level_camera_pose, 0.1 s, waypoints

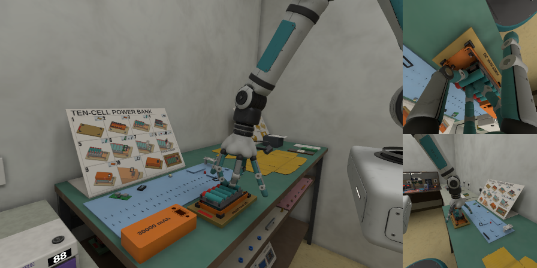R 98 239 566, -17 98 -4, -63 -14 -76, 19, tips 0 -19 146, 96 -31 143, 9 13 145, -11 13 145, -89 -29 145. Base. Camera 305, 1 16 99, 100 -3 0
R525560391483598496437486424019t500500500i500500500m500500500r500500500l500500500 B500500500

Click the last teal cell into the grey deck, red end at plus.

R524560391483599496437486424026t500498500i502499499m503504501r497503500l496499498
